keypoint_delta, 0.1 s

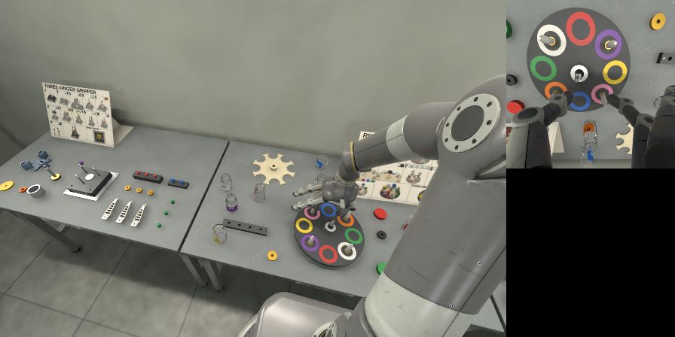R 278 712 433, -4 100 1, -98 -4 22, 60, tips 0 -42 176, 30 124 157, 0 40 178, -30 124 157. Base. Camera 855, 0 75 67, 100 0 0

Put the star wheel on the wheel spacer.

R471504555506499500496499496t500500500i500500500m500500500r500500500 B500500500
